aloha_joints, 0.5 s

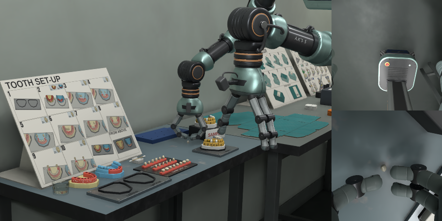R joints -30 45 92 43 -61 -134, 251 -477 836, 0 0 -100, -72 70 0, 9, tips 0 -14 130, 12 12 130, -12 12 131. L joints 31 -12 73 -11 -105 94, 572 144 1020, 0 0 -100, 0 -100 0, 126, tips 0 75 145, 12 -74 147, -12 -74 147. Torso joints 905. Base. Camera 1363 995 1293, -56 -81 -19, -83 56 2
[0.550, -0.211, 1.278, -0.187, -1.833, 1.634, 1.00, 0.000, 0.075, 0.145, 0.012, -0.074, 0.147, -0.012, -0.074, 0.147, -0.524, 0.777, 1.608, 0.759, -1.072, -2.336, 0.07, 0.000, -0.014, 0.130, 0.012, 0.012, 0.130, -0.012, 0.012, 0.131, 0.905, 0.000, 0.000, 0.000]

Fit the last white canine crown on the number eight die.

[0.550, -0.211, 1.278, -0.186, -1.833, 1.634, 1.00, 0.000, 0.075, 0.145, 0.012, -0.074, 0.147, -0.012, -0.074, 0.147, -0.501, 0.749, 1.563, 0.751, -1.064, -2.443, 0.07, 0.000, -0.014, 0.129, 0.012, 0.012, 0.130, -0.012, 0.012, 0.131, 0.905, 0.000, 0.000, 0.000]
